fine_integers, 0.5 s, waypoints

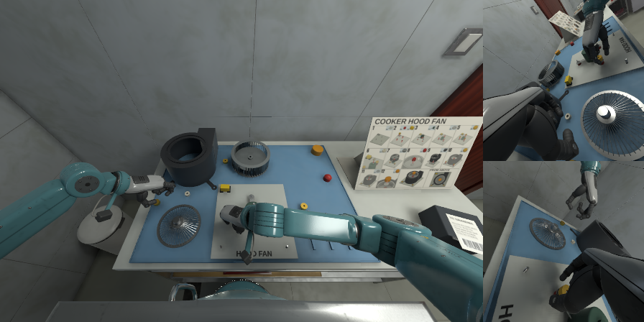R 326 30 848, 0 0 -100, 62 78 0, 18, tips 14 23 125, 15 70 125, 7 43 75. L 398 274 903, 0 0 -100, -63 78 0, 16, tips 17 -25 107, 17 -69 108, 6 -44 74. Base. Head 0 49. Camera 131 0 1404, 66 0 -75, 0 -100 0
32640,3023,84754,10315,29648,68,1836,1449,2306,12461,1540,6958,12541,652,4326,7451,39806,27383,90275,10465,-29593,40,1640,1717,-2479,10686,1708,-6874,10794,635,-4365,7396,0,0,0,-1,8506

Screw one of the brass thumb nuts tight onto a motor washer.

35437,2202,84659,10333,29658,72,1720,1561,2367,12441,1530,6912,12534,647,4333,7380,39830,27354,90278,10466,-29593,35,1638,1646,-2536,10684,1706,-6878,10789,636,-4349,7324,-3,7,3,-28,8524
